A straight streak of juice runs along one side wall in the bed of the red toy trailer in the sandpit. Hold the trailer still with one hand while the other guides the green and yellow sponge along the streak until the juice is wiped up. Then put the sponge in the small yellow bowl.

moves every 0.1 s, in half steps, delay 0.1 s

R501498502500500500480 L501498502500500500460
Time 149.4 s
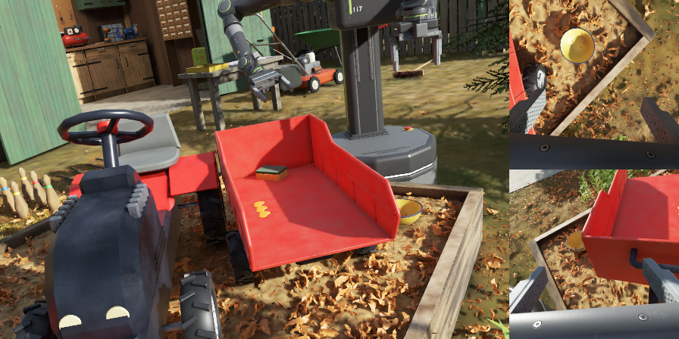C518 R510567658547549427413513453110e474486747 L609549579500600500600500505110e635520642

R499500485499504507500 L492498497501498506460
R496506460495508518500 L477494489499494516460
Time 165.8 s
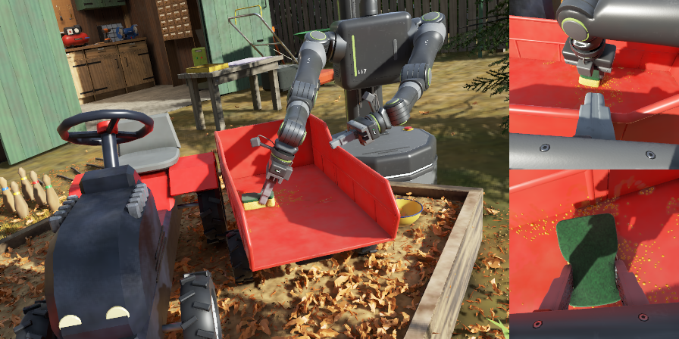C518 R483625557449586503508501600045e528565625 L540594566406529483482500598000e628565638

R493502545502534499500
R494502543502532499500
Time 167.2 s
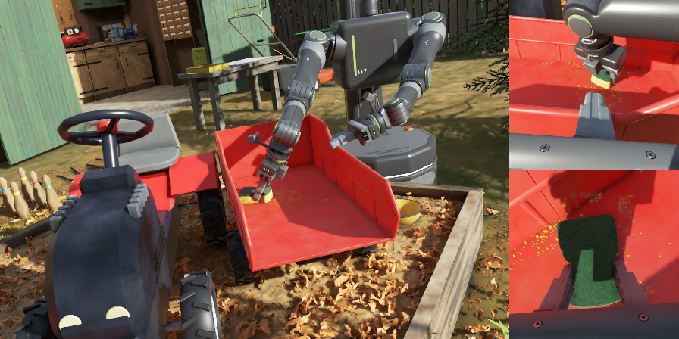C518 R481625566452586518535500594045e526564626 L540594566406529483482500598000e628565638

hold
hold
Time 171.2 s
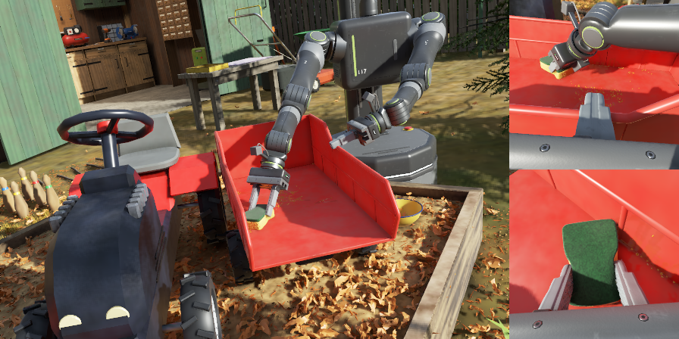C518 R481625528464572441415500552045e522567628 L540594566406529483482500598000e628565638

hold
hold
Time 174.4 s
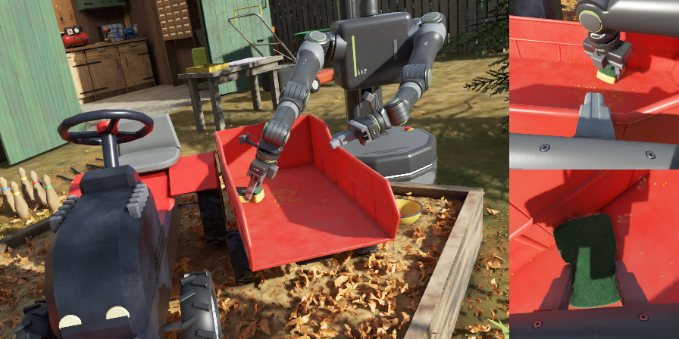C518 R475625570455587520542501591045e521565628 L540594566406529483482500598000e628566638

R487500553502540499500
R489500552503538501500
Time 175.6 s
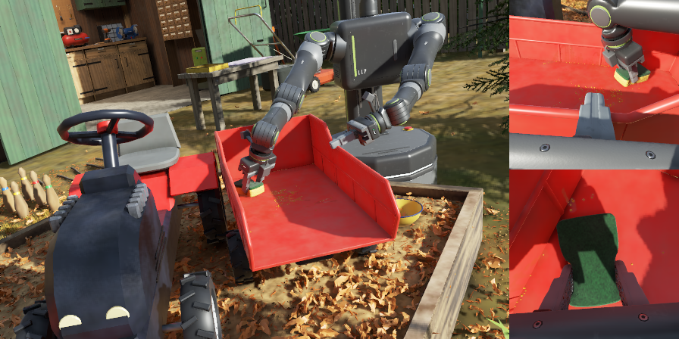C518 R477625583470587539579501561045e517566630 L540594566406529483482500598000e628566638

R576500482 L503510505
R575502476498502496500
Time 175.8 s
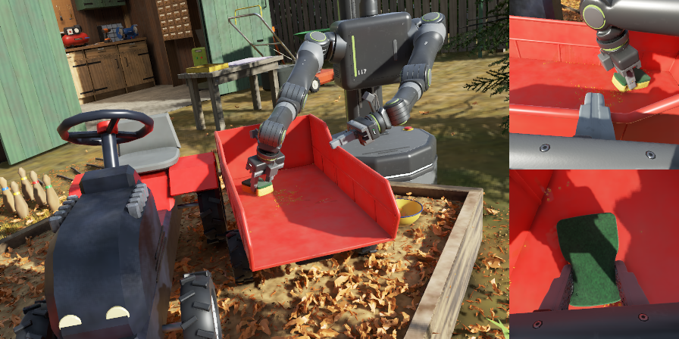C518 R484625581473588540584501554045e519566629 L540594566406529483482500598000e628566638

R573500472498494496500
R566500471499488498500
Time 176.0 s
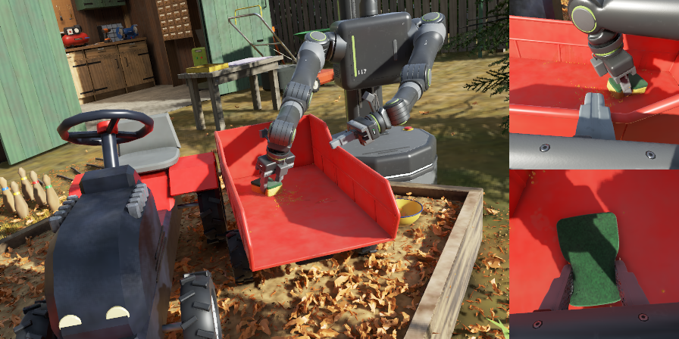C518 R492625578474588539583500555045e524565627 L539594566406529483482500598000e628566638

R552500469499478498500
R538502469498468496500
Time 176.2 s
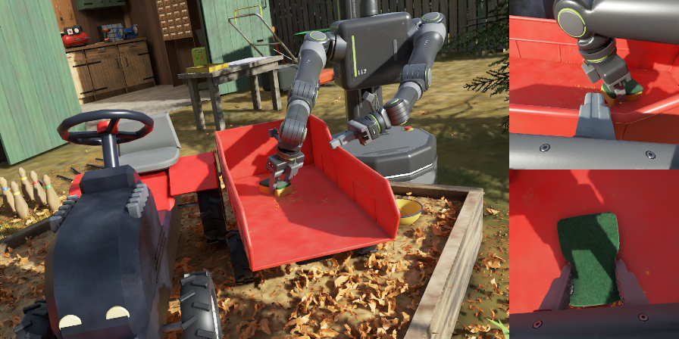C518 R498625574472588537580500560045e528564625 L539594566406529483482500598000e628566638

R525502468497464499500
R517502470497462499500
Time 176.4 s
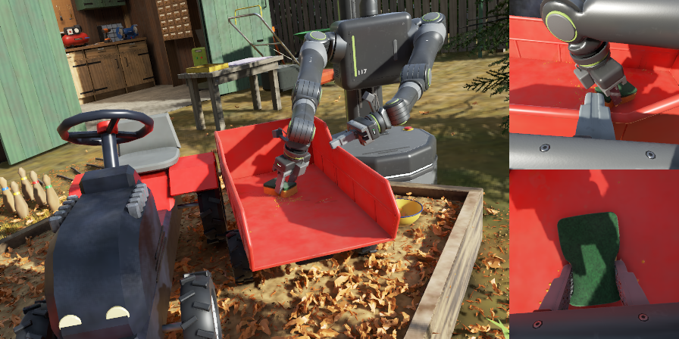C518 R502625571468589533572500570045e531564624 L539594566406529483482500598000e628566638

R512500470499462498500
R510502469499462498500
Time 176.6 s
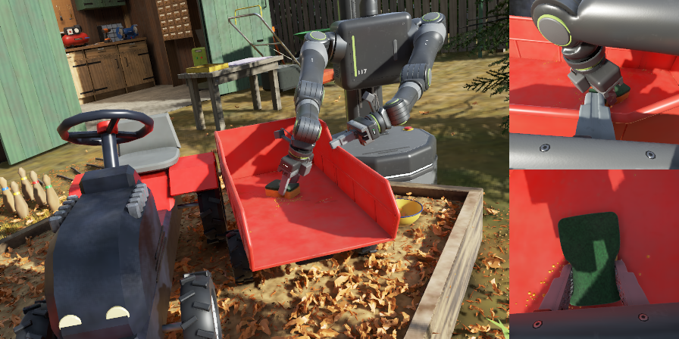C518 R503625567464589528561500579045e533565624 L539594566406529483482500598000e628565638

R509500467499462498500 L504510505
R505500469497462499500
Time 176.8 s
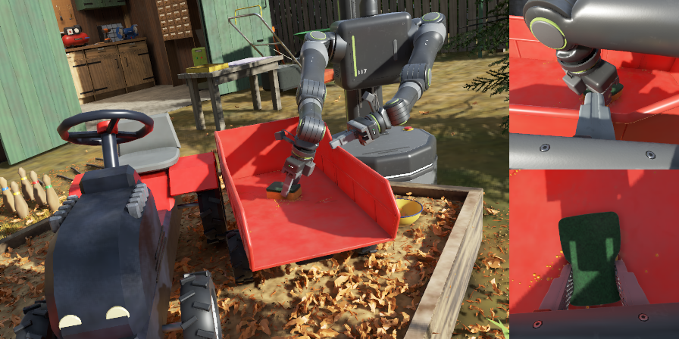C518 R504626564461589523550500587045e535564623 L539594566406529483482500598000e628565638

R507500468497462499500
R505502469499462498500
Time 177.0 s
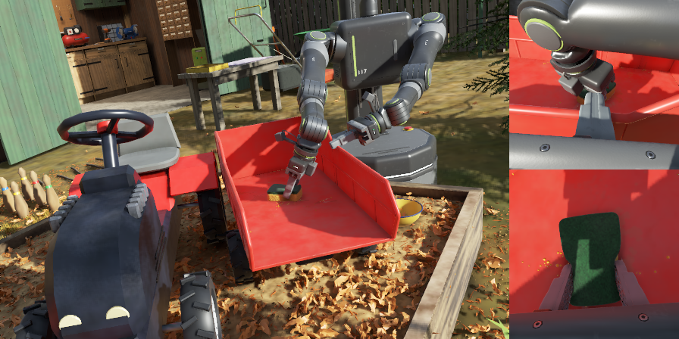C518 R504625560458589516537500593045e536564623 L539594566406529483482500598000e628565638

R507500468499462498500
R507500468499462498500
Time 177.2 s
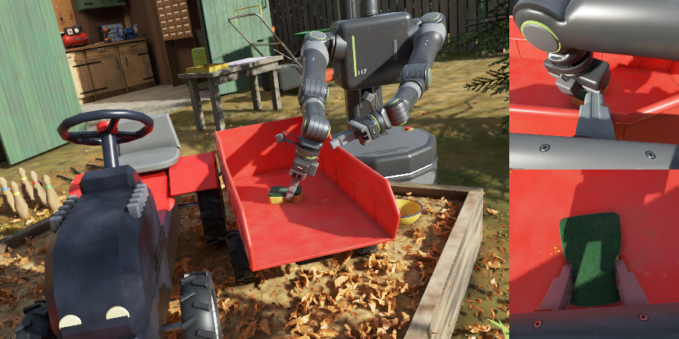C518 R505625557457590511524500597045e537564622 L539594566406529483482500598000e628565638

R511502468498462496500
R520502468499462494500
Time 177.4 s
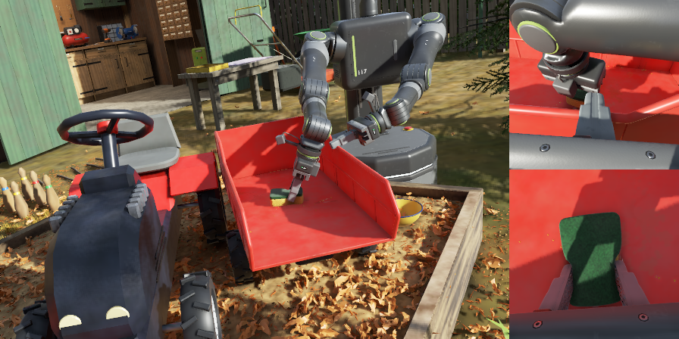C518 R505625553457590505510500600045e538563622 L539594566406529483482500598000e628565638

R539502475500470491500
R557502480498478487500
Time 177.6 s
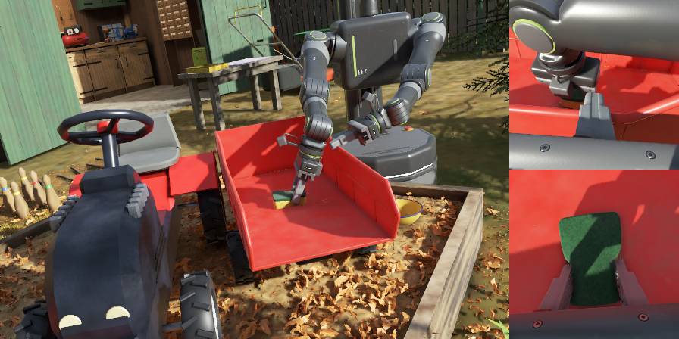C518 R508625549459591499497499600045e538563622 L539594566406529483482500598000e628565638

R560502487498486487500
R554500492500492491500
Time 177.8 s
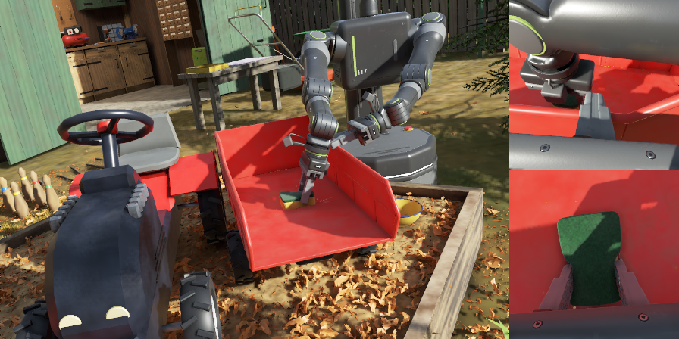C518 R514626547463593496490500599045e540563622 L539594566406529483482500598000e628565638

R527482492500492496500
R498462490500490500500
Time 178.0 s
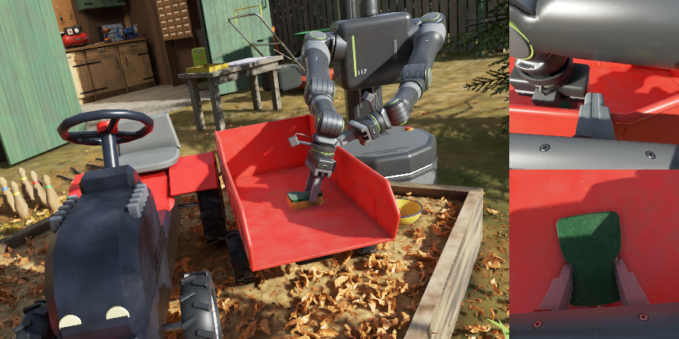C518 R519625546465594495487500599045e542563621 L539594566406529483482500598000e628566638

R481448487499488503500
R481446487499490503500
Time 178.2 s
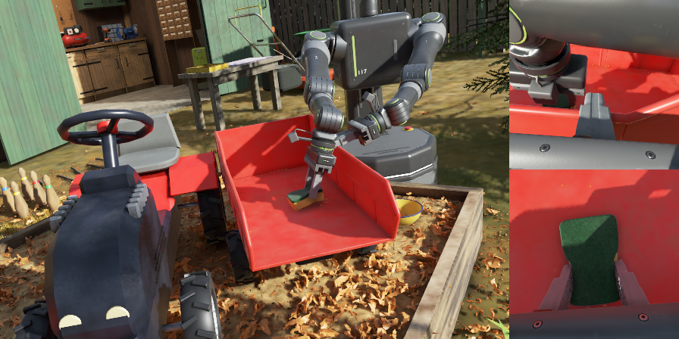C518 R518621545465593494483500599045e542562621 L539594566406529483482500598000e628566638

R488466494499494503500
R497486499
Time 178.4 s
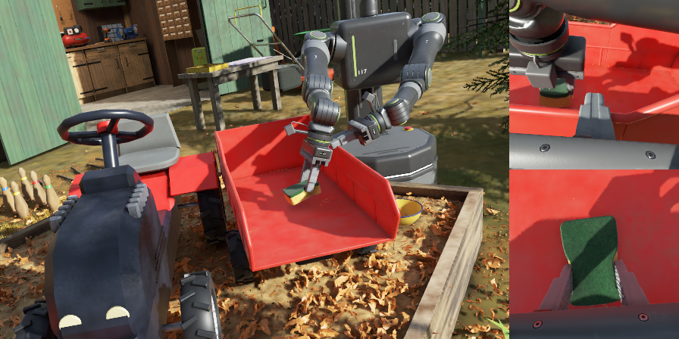C518 R515615543464593492479500598045e540560620 L539594566406529483482500598000e628565638

R499498503
hold
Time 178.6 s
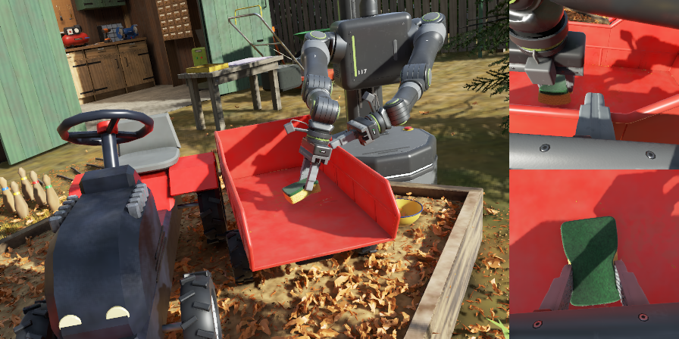C518 R515615543464593492479501598045e540560620 L539594566406529483482500598000e628565638

hold
hold
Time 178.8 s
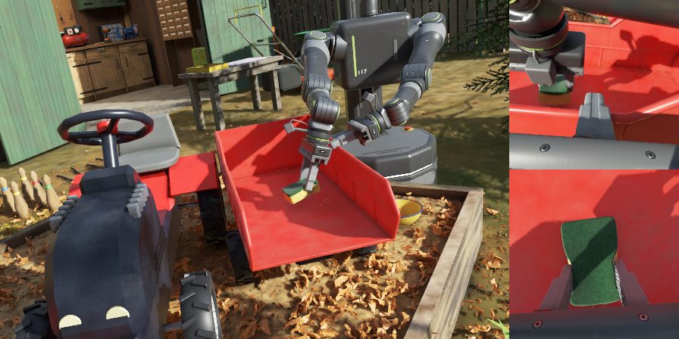C518 R515615543464593492479501598045e540560620 L539594566406529483482500598000e628565638

hold
R501500506
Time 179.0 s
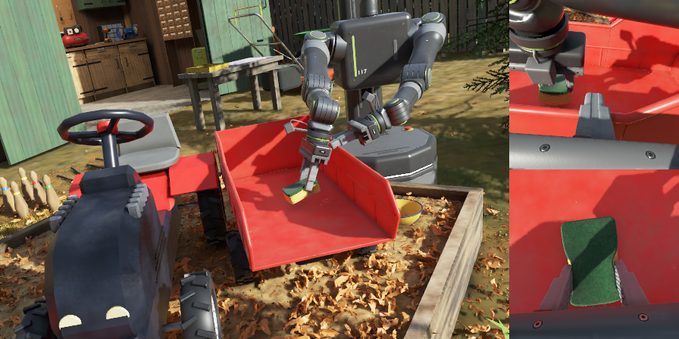C518 R515615543464593492479501598045e540560620 L539594566406529483482500598000e628565638

hold
hold
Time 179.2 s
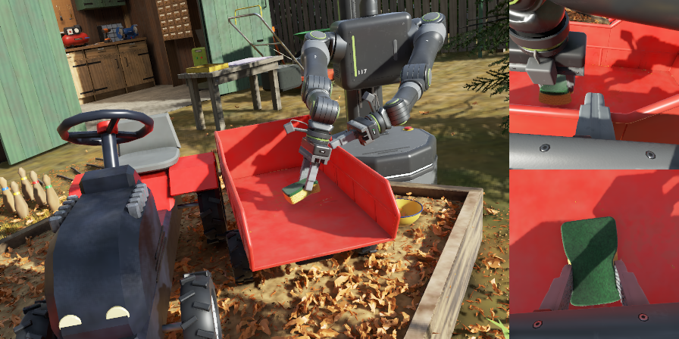C518 R515615543464593492479501598045e540561621 L539594566406529483482500598000e628565638

hold
R513478498502496504500 L509498505
